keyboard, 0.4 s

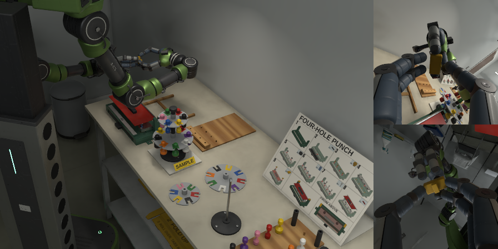R -187 977 1862, -98 17 6, 3 50 -86, 26, tips 0 -24 145, 12 23 147, -12 15 145. L -210 983 1867, 99 -14 -8, -15 -67 -72, 29, tips 0 24 146, 12 -22 146, -12 -23 147. Base. Camera 2038, 1 58 81, 100 -2 0

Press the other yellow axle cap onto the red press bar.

R> x15 L> d3
